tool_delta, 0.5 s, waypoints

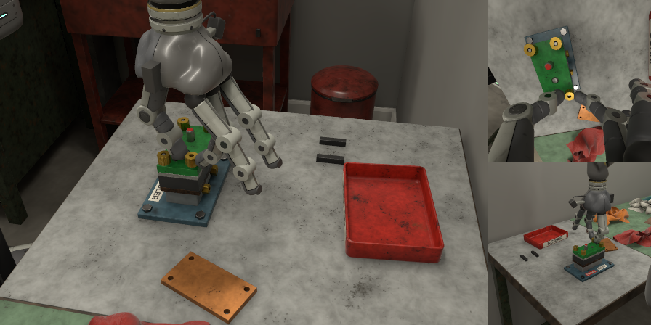R -81 406 566, 1 100 0, 88 -1 -47, 15, tips 0 -21 175, 30 106 171, 0 17 178, -30 107 169. Base. Camera 512, -2 60 80, 100 3 0

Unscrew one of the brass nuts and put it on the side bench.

R500499497500500538502t500498500i500500500m500501500r500501499 B501500500
